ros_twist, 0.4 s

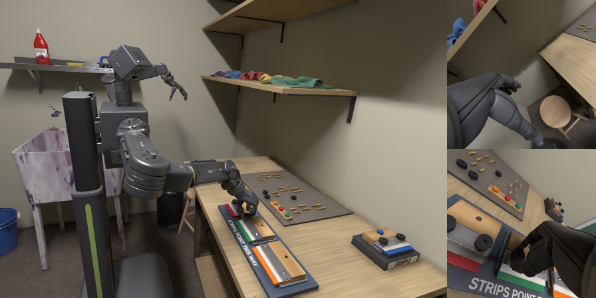R 433 -418 63, 0 0 -100, 95 -31 0, 11, tips 12 23 104, 13 54 105, 6 38 53, -8 36 47, -19 35 43. L 378 448 372, 0 0 -100, -100 0 0, 81, tips 13 10 103, 18 -89 104, 3 -90 105, -11 -90 102, -24 -88 86. Base. Camera 27 -1065 559, 39 87 -31, 92 -40 6

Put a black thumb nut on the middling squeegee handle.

right_twist: {linear: {x: 0.000, y: 0.001, z: -0.008}, angular: {x: 0.00, y: 0.00, z: 0.00}}
right_gripper: {position: 0.000}
right_thumb: {thumb_x: 0.000, thumb_y: 0.000, thumb_z: 0.000}
right_index: {index_x: 0.000, index_y: 0.000, index_z: 0.000}
right_middle: {middle_x: 0.000, middle_y: 0.000, middle_z: 0.000}
right_ring: {ring_x: 0.000, ring_y: 0.000, ring_z: 0.000}
right_little: {little_x: 0.000, little_y: 0.000, little_z: 0.000}
left_twist: {linear: {x: 0.000, y: 0.000, z: 0.000}, angular: {x: 0.00, y: 0.00, z: 0.00}}
left_gripper: {position: 0.081}
left_thumb: {thumb_x: 0.000, thumb_y: 0.000, thumb_z: 0.000}
left_index: {index_x: 0.000, index_y: 0.000, index_z: 0.000}
left_middle: {middle_x: 0.000, middle_y: 0.000, middle_z: 0.000}
left_ring: {ring_x: 0.000, ring_y: 0.000, ring_z: 0.000}
left_little: {little_x: 0.000, little_y: 0.000, little_z: 0.000}
cmd_vel: {linear: {x: 0.000, y: 0.000}, angular: {z: 0.000}}
